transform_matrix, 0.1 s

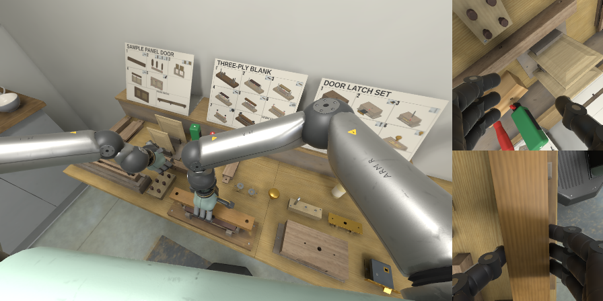R 355 90 970, 1 -2 -100, -97 26 -1, 39, tips 0 -29 145, 23 28 146, 0 28 147, -23 28 147. L 522 318 1033, 63 11 -77, 57 60 55, 62, tips 0 41 145, 23 -38 147, 0 -39 147, -23 -39 147. Base. Head 7 52. Camera 113 -4 1623, 62 8 -78, 12 -99 -1
right matrix: -0.256 -0.967 0.010 0.355 -0.966 0.256 -0.019 0.090 0.015 -0.014 -1.000 0.970; gripper: 0.039; thumb: 0.000 -0.029 0.145; index: 0.023 0.028 0.146; middle: 0.000 0.028 0.147; ring: -0.023 0.028 0.147
left matrix: -0.530 0.572 0.626 0.522 0.788 0.605 0.114 0.318 -0.314 0.554 -0.771 1.033; gripper: 0.062; thumb: 0.000 0.041 0.145; index: 0.023 -0.038 0.147; middle: 0.000 -0.039 0.147; ring: -0.023 -0.039 0.147
base: 0.000 0.000 0.000
head: 0.122 0.906

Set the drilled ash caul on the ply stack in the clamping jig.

right matrix: -0.256 -0.967 0.010 0.355 -0.967 0.256 -0.018 0.091 0.015 -0.014 -1.000 0.968; gripper: 0.025; thumb: 0.000 -0.007 0.138; index: 0.023 0.016 0.144; middle: 0.000 0.016 0.144; ring: -0.023 0.016 0.144
left matrix: -0.530 0.572 0.626 0.522 0.788 0.605 0.114 0.318 -0.313 0.554 -0.771 1.033; thumb: 0.000 0.040 0.145; middle: 0.000 -0.038 0.147; ring: -0.023 -0.038 0.147
